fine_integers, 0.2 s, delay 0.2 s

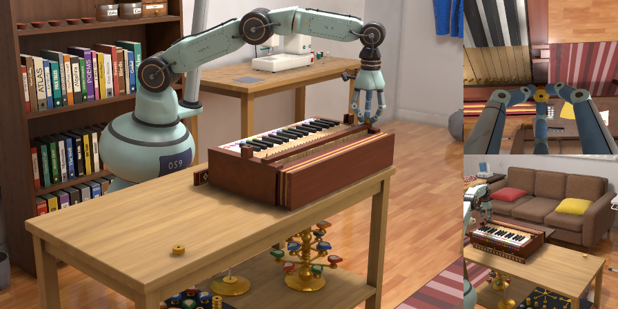R 585 287 140, -1 -1 -100, 54 84 -1, 19, tips 0 -17 147, 17 7 146, -15 10 146. Base. Camera 1544 -1339 602, -65 70 -30, 73 68 -1
58525,28660,13991,-8768,-30134,108,1942,0,-1679,14668,1658,708,14578,-1539,992,14605,0,0,0

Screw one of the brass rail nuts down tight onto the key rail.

58700,28689,14100,-21886,-22512,115,495,0,-116,13925,-342,108,13478,45,-333,13614,1,-24,-1
